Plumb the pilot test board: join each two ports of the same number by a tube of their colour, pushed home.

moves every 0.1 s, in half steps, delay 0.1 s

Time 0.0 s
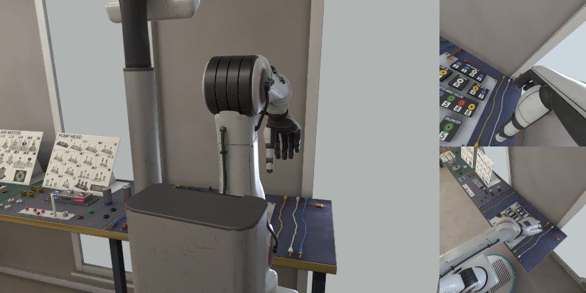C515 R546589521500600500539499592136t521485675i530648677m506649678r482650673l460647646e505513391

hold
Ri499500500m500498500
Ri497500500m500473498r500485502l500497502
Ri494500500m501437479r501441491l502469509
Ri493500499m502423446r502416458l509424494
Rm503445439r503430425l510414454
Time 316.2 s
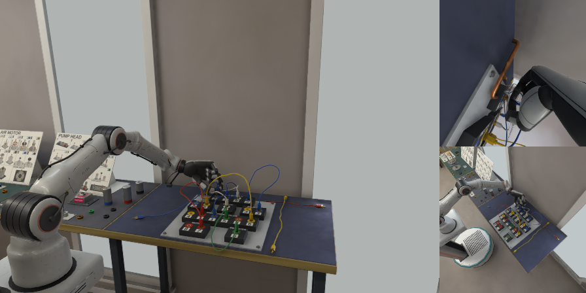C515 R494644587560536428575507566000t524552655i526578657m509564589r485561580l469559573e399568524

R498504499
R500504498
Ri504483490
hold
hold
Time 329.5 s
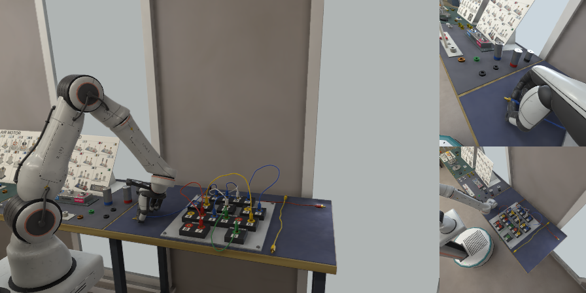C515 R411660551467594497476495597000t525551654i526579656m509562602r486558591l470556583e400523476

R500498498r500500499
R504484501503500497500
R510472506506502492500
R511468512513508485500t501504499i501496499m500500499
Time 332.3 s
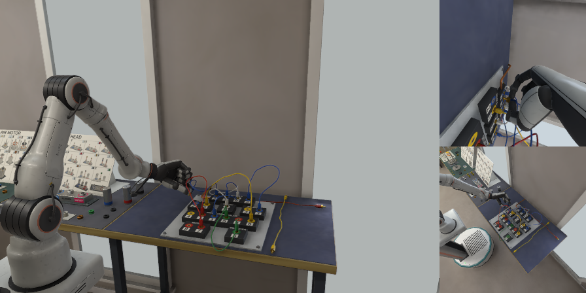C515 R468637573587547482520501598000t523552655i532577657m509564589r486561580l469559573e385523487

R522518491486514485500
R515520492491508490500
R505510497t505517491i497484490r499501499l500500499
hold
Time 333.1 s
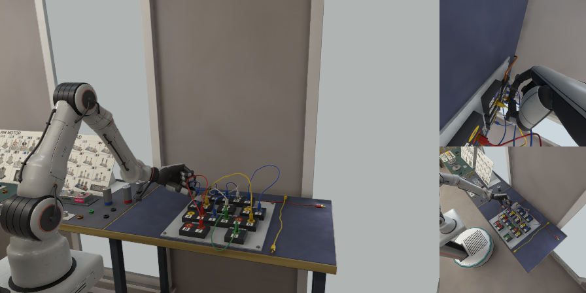C515 R472639571588537471529507596000t524552655i533577657m509564589r485561579l468559572e387529496

hold
hold
hold
R500500500
R500502500t506518490i497483489
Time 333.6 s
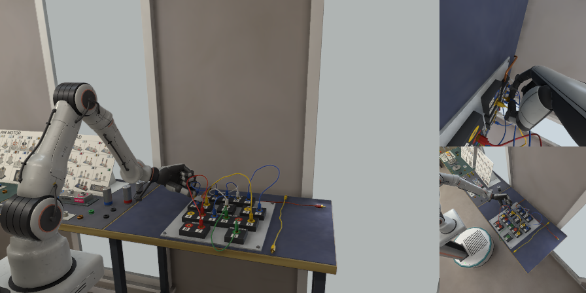C515 R473639571588537471529507596000t525552655i533577657m509564589r485561579l469560572e387529496

R500502498
Ri499484490
Ri503487492
hold
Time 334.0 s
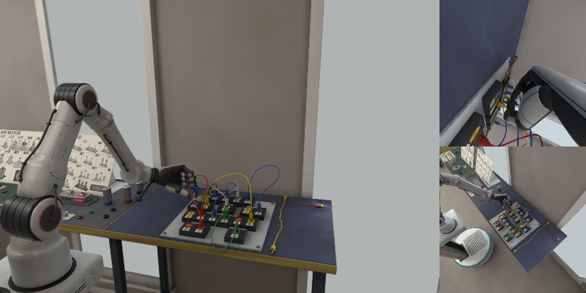C515 R473640571588537471529506596000t529551655i526577657m509564589r485561579l469560572e387529496

hold
hold
hold
hold
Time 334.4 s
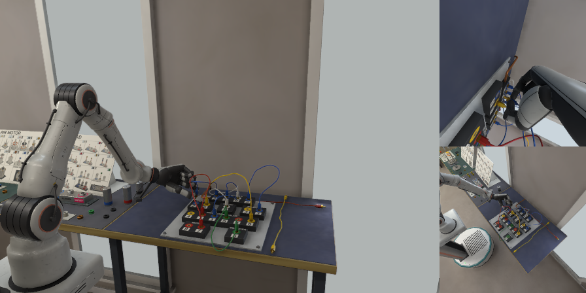C515 R473640571588537471529507596000t529552655i527578657m509564589r485561579l469560572e387529496

hold
Rt501518490i502486492
R500500498
R500510500493498497500
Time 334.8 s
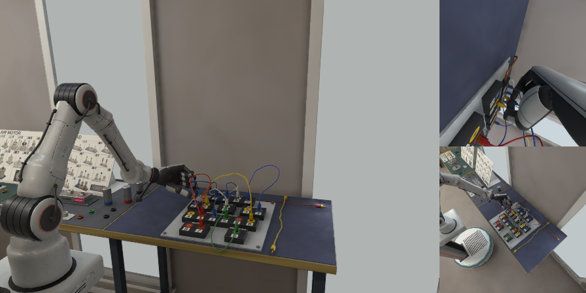C515 R473640571588537471529507596000t529552655i526578657m509564589r485561579l469560572e387529496

R500518500487498497500
R500518498
R499514496
R499512496t500514493i502490495r500500499
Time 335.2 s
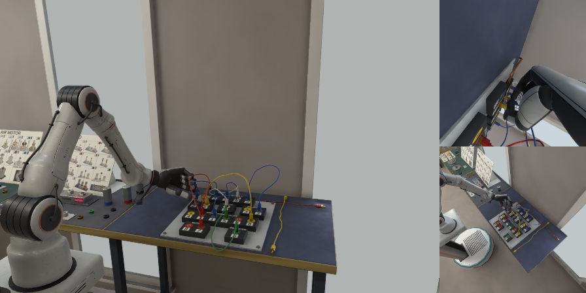C515 R473643571589534469528512595000t529552655i526578657m509564589r485561579l469560572e387531499

R498510499t499509495i501494497m500500499l500500499
R498508499
Rt499509495l501500500
R499502496
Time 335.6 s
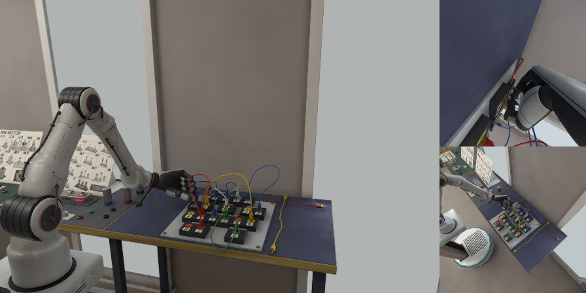C515 R472645571589534470528512595000t528552655i526578657m509564588r486561579l468560571e388532500

Rt500510494i501492496m500500501
Rt500512493i502490495
Rt500514493i502489494
Rt501518490i503484491m500500501r500500501l501500501
R501504496t503528483i506475484m500500502l501499502
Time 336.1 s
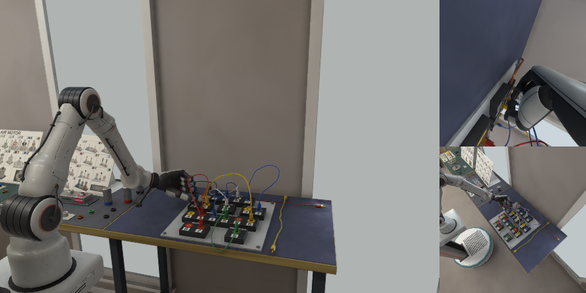C515 R472646571589534470528512595000t527552655i526578657m509564589r486561579l469560572e388533500

R501506494t504534477i507470478m500500501l501500501
R501510494
R498512492t504534477i508469478m500500499
R498516490r500500499
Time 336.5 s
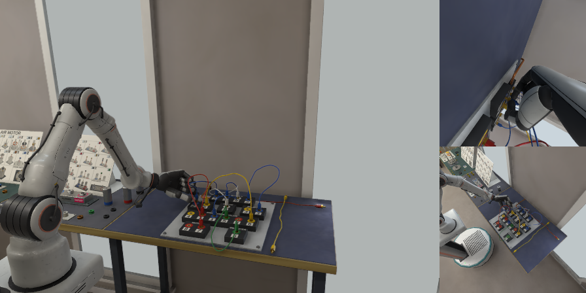C515 R472646571589534470528511595000t527553655i526578657m509564590r486561580l469559573e388533501

R500516490498500500500
R500516490
hold
hold
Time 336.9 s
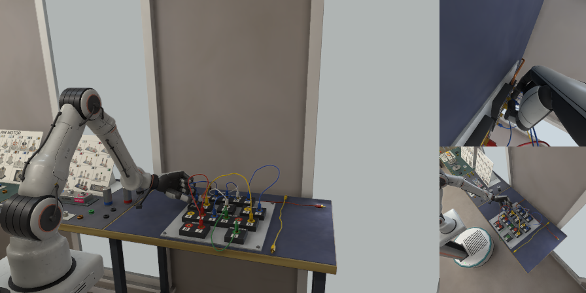C515 R472647571589533470528511595000t527553655i526579657m509564589r486561580l469559573e388533501

hold
hold
R501506496t502518490i504482490
R500500498t499500500i500499500
R500498498t500499500i500501500
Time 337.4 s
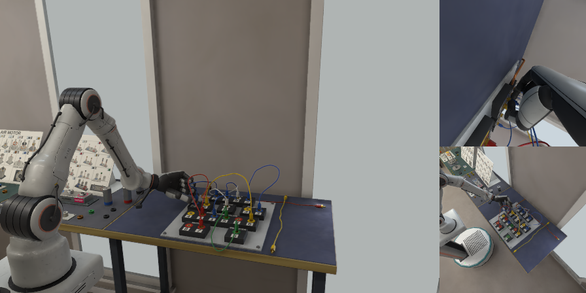C515 R472647571589534470528512595000t527553655i526578657m509564589r486561580l469559573e388533501

R501496498500500502500t500498500i500502500
R503490497507500513500t500498500i499502500
R505484495514502525500t500497500i499503500
R505480495518502533500t499492499i499509499m500499506r500497504l501498503
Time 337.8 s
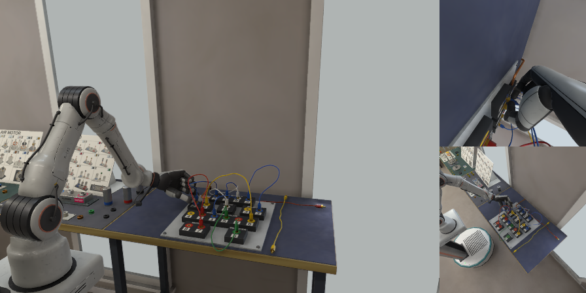C515 R472646571587540471528511596001t527550655i526581657m509564589r486561580l469559573e388532499

R505480497520502534500t498494499i499509499m500499508r500496505l501497505
R505478497520502534500t498498499i499505499m500500508r500497509l501497508
R505476495518502535500t499501500i500499500m500500508r500499507l500499506
R505480495515502529500i500498500m500499507r500499505l500499505
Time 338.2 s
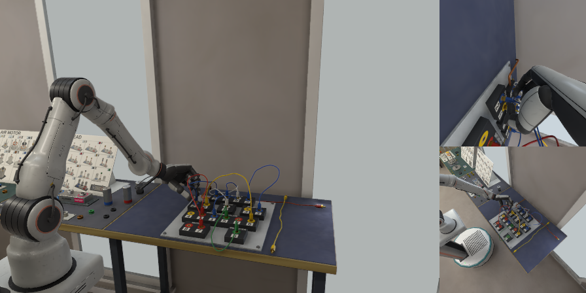C515 R472644571573564477527504596010t525545654i525589656m509563598r486557587l470556579e389525488

R505484497514502523500m500498506r500500503
R503488497510502514500m500500503r500500503l501500503
R501490498506500507500m500500502r500500503
Rr500500502
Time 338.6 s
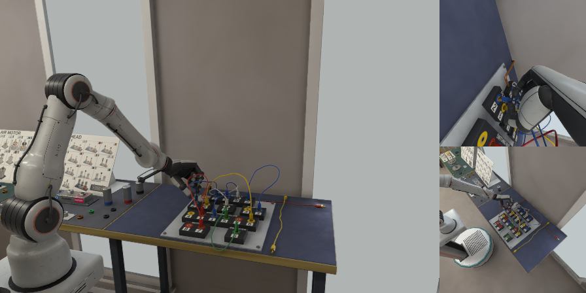C515 R473641570563576482528500596008t525546655i525588657m509561604r486557592l470555584e389522482

hold
R500498498
hold
Rt499502500i500497500
Rt500505500i501495500
R500496500i501495500
Rt500504500i501495500
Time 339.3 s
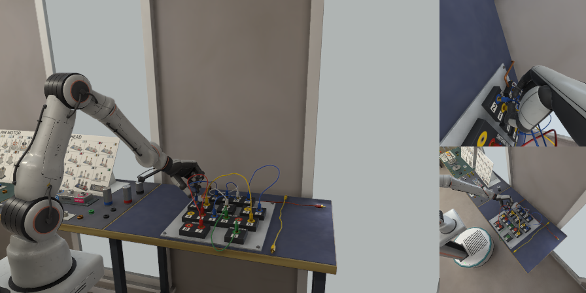C515 R473641570562576482528500596005t524548655i525586657m509561605r486557594l470556584e389521481

R500498498i500495500
R500502498t499503500i500495500
R500506498t500503500i500495500
R497508497t500504500i501495500
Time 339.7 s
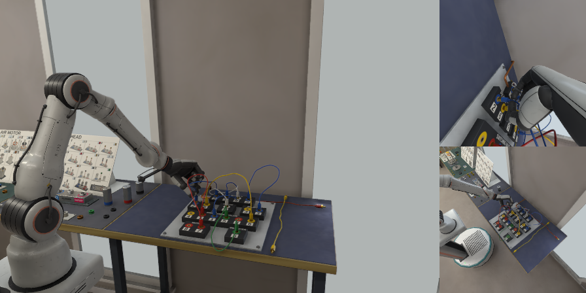C515 R473641571562576482528500596000t524552655i526580657m509561605r486557594l470556584e389521481

R497508495t500504500i500495500
R495506495t500504500i501495499
R495510495t500505500i501494499
R496516493t500505499
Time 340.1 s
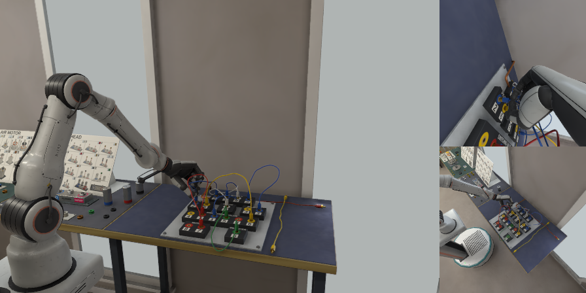C515 R472642571563576483528499596000t524555655i526576658m509561605r486557594l470556584e389521482

R498522492t501506496i501493496
R498528490t503519489i504481488m500500497r500501497l500500497
R497532488t505530480i507472479m500499495r500500496l501500496
R500528490t505533478i507469477r500500496l501501496
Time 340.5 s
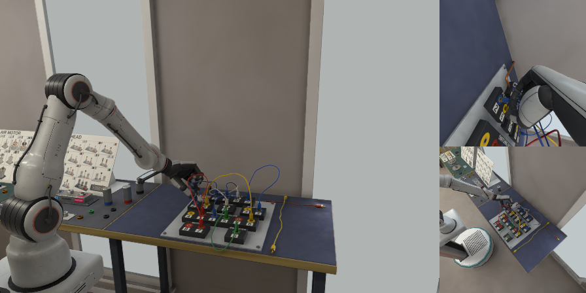C515 R472643570562576483528499596000t525557654i527575656m509561604r486557593l470556584e390522482

R497532488t505532479i507470478m500500495r500500496l501501496
Rm500500495r500500496
Rr500501496l500501497
Rm500500496r500501496l500501497
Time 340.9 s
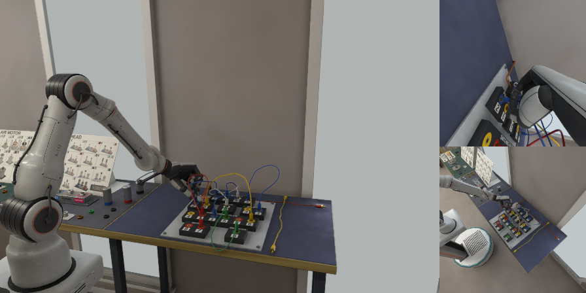C515 R472644570563576484528498596000t525559653i527575655m510561598r486557587l470557579e390522482

Rm500500496r500501496l500501497
R498530490t505530480i507470479
R498520492t504521487i505479487m499500501r499500501l501499501
R499508496t501501497i501499497m499498505r500498504l501498506
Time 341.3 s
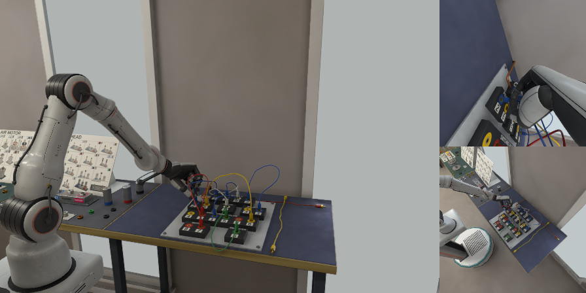C515 R472644570563576484528498596000t525559653i527575655m510561593r486558583l470558575e390522482

R500502498t500487501i498513501m499501510r500499509l500499504
R500496500t500485501i498516501m500501508l500499503
Rt499484503i497516503m500502505l500500502
R498492499t500493501i499507501m500500503r500500503l500500502
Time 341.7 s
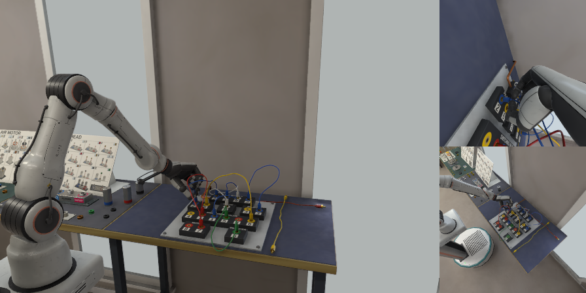C515 R472644570562577482528500596003t525549654i526585656m509561602r486557591l469556580e390522482

R481486498500498500500t500499500i500500501m500501503l500500502
R466476496501494498500i500498500l500500503
R466466494509492494500t500502500i500498500
R472460494518490490500l501500502
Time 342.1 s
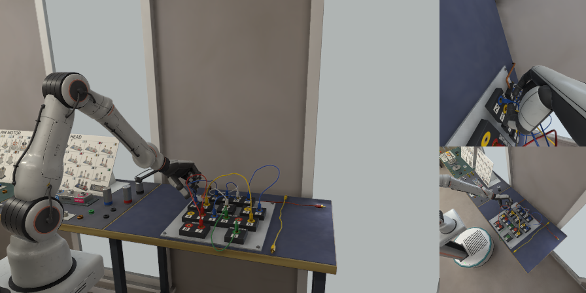C515 R469641570563576484526499597013t524542655i525591657m509562605r486557593l469556582e387520480

R480460494524488490500
R484462493527486492500
R488462493528486497500
R486462493527486502500
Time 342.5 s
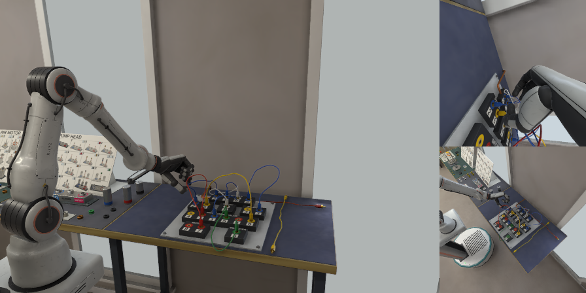C515 R464632571569572502516481597012t525543655i525591657m509562605r486557594l470556584e383516471

R490474494519490502500
hold
R502500500500498502500
hold
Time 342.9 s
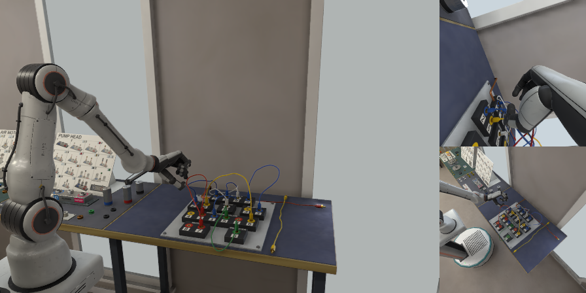C515 R461627571568571517509468594012t525543655i525591657m509562605r486557594l470556584e381515465

hold
R495482497511494504500
R491464496523486509500
R488458493526480512500
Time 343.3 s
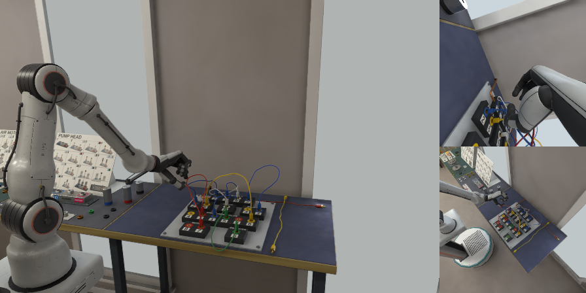C515 R461626571567572520508466594012t525543655i525591657m509562605r486557594l470556584e381514464

R488460495522478515500
R488460495519476520500
R488462495513476522500
R489460496507476523500
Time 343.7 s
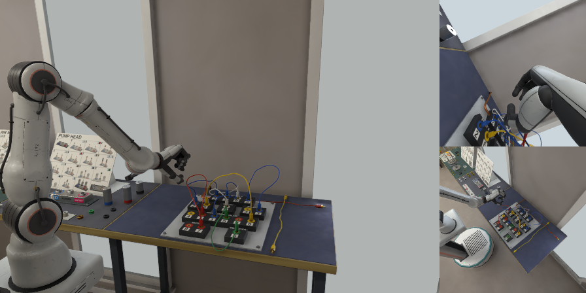C515 R458617571554573542498451587012t525543655i525591657m509562605r486557594l470556584e379513457

R489460498504476524500
R489460498497474521500
R489460498490474519500
R489458498482476519500
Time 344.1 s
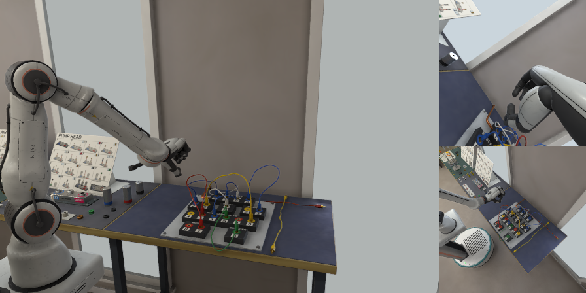C515 R454609571533579552490448585012t525543655i525591657m509562605r486557594l470556584e379513454

R489458498475478516500
R488458501472480511500
R488460501466484506500
R486462501463488500500
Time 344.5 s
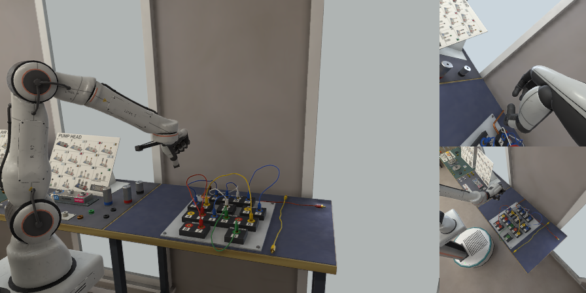C515 R450601571516589542480461590012t525543655i525591657m509562605r486557594l470556584e380513455

R486462501462494497500
R486464501463498492500
R487468499467502489500
R491476498475504489500
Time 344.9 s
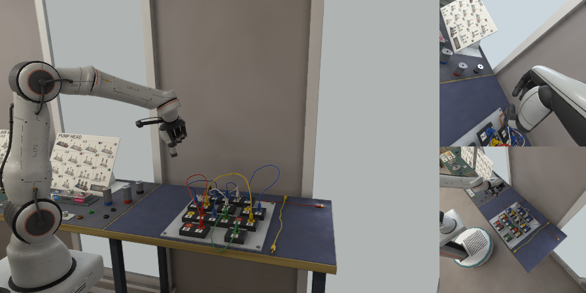C515 R448594570516597517474488596012t525543655i525591657m509562605r486557594l470556584e380513457

R496486499
R500496498498502499500
hold
hold
